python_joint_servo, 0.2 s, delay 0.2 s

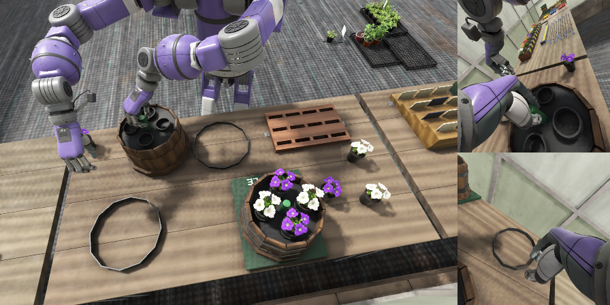R joints 90 52 -79 82 78 -50 8, 598 -246 218, 2 3 -100, 92 39 3, 27, tips 15 26 124, 21 68 125, 4 67 125, -13 68 122. L joints 112 0 -110 102 54 -60 84, 397 -177 203, 0 0 -100, -83 56 0, 14, tips 15 -31 124, 22 -58 126, 4 -62 125, -12 -53 122. Torso joints 511. Base. Camera 822 268 838, -49 -15 -86, -25 97 -3
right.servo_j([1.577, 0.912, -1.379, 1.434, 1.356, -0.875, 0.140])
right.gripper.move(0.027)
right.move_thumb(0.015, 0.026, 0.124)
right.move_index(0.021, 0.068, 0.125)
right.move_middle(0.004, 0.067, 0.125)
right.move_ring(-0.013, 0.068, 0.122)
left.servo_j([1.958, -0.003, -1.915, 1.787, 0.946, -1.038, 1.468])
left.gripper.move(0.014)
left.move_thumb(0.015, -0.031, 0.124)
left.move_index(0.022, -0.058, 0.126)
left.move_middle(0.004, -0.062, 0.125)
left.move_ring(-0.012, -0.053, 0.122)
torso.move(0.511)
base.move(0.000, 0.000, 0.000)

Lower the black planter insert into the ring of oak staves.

right.servo_j([1.574, 0.911, -1.380, 1.433, 1.355, -0.873, 0.140])
right.move_thumb(0.015, 0.026, 0.125)
right.move_middle(0.004, 0.068, 0.125)
left.servo_j([1.900, -0.022, -1.967, 1.758, 0.871, -1.011, 1.507])
left.gripper.move(0.001)
left.move_thumb(0.016, -0.043, 0.121)
left.move_index(0.021, -0.050, 0.123)
left.move_middle(0.004, -0.057, 0.124)
